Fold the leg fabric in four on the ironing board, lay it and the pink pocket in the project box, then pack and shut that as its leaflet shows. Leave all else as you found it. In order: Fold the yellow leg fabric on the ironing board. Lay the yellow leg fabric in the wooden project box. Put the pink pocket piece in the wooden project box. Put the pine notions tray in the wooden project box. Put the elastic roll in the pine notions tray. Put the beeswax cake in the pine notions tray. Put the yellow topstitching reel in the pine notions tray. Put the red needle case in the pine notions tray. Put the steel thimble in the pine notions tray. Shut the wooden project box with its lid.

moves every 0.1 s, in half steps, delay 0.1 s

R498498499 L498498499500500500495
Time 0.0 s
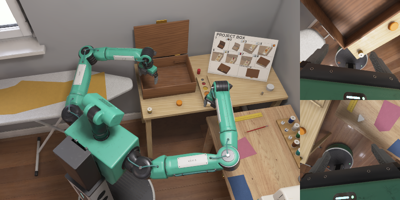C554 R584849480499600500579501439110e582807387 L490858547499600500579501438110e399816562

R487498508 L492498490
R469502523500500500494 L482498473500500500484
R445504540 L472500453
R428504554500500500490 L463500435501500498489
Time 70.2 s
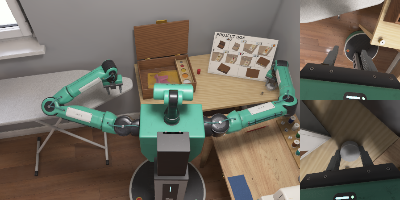C554 R700898562500600500581500441048e679827472 L440845513500600500599500515060e362819471

R448422498
R420430500
R400446500e500484497
R388460502e498482503
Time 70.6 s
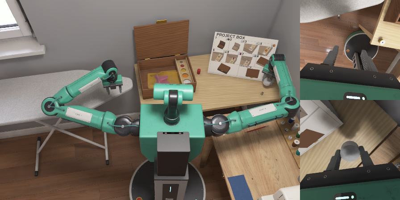C554 R685884562501600500581499441048e680825469 L440845512500600500599500515060e362819471

R386466503
R384472502
R384476499
R382478500
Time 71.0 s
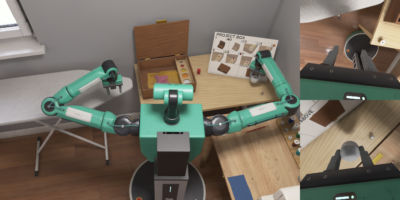C554 R662878563501600500581499441048e679822471 L440845512500600500599500515060e362818471

R382478500e487476532
R384478502
R384476502
R382478500
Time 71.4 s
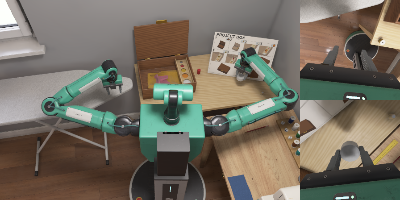C554 R637874563501600500581499441048e676818479 L440845512500600500599500515060e362819471

R385480500e474468550
R385480500
R384478502
R384480502
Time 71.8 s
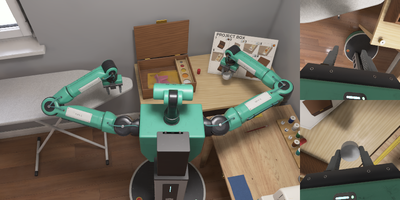C554 R613870564501600500581499441048e670811490 L440845512500600500599500515060e362819471

R385482500e452466564
R385482500
R384482502502500501500
R382484500
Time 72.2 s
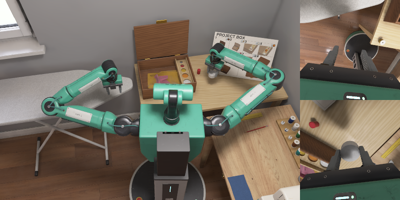C554 R589866564501600500581499441048e659805504 L440845512500600500599500515060e362819471

R385488500e428472567
R385494500e426472563
R388504499e422480562
R405532499e431498557
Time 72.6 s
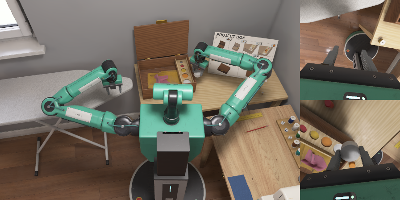C554 R565866565501600500581499441048e644799518 L440845512500600500599500515060e362819471

R428556501
R464562499
R491550499
R502526497
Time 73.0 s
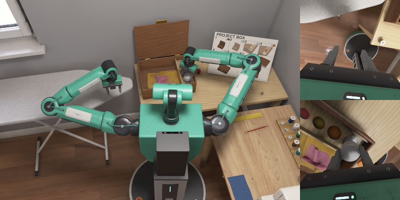C554 R555877565501600499581499441048e637803525 L440845513500600500599500515060e362819471

R502508497
hold
hold
R503514500
